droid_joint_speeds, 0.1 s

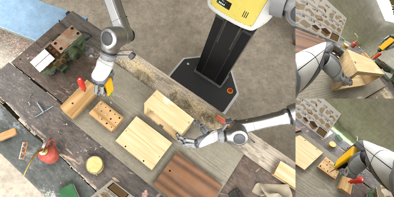R joints 88 65 -103 110 49 -46 81, 713 -233 1065, 2 1 -100, 100 9 2, 35, tips 14 25 134, 27 76 135, 7 77 135, -11 46 61. L joints 23 49 -58 91 0 12 125, 605 123 910, -4 -94 -33, -100 4 0, 83, tips 10 1 134, 26 -98 136, 7 -99 136, -11 -99 131. Torso joints 814. Base. Camera 999 182 2055, -33 -23 -92, -61 79 2

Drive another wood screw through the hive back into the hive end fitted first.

[0.19, -0.01, 0.10, 0.56, -0.02, -0.48, 0.38, 0.81, 0.000, 0.000, 0.000, 0.000, 0.000, 0.000, 0.000, 0.000, 0.000, 0.000, 0.000, 0.000, 0.00, 0.00, 0.00, 0.01, 0.00, -0.01, 0.00, 0.34, 0.000, 0.000, 0.000, 0.000, 0.000, 0.000, 0.000, 0.000, 0.000, 0.000, 0.000, 0.000, -0.003, 0.000, 0.000, 0.00]
